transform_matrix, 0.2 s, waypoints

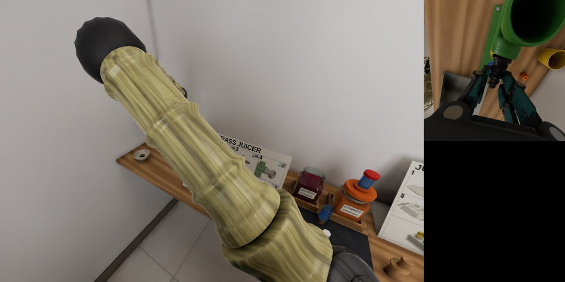R 792 -423 152, -12 -3 -99, 33 -94 -1, 28. Base. Head -39 34. Camera 119 -56 637, 64 -52 -56, -63 -78 0
matrix: 0.935 0.335 -0.116 0.792 0.333 -0.942 -0.035 -0.423 -0.121 -0.006 -0.993 0.152; gripper: 0.028
base: 0.000 0.000 0.000
head: -0.684 0.599

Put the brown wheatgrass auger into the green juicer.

matrix: 0.935 0.336 -0.112 0.795 0.335 -0.942 -0.034 -0.422 -0.117 -0.006 -0.993 0.152; gripper: 0.000
base: 0.000 0.000 -0.001
head: -0.682 0.599
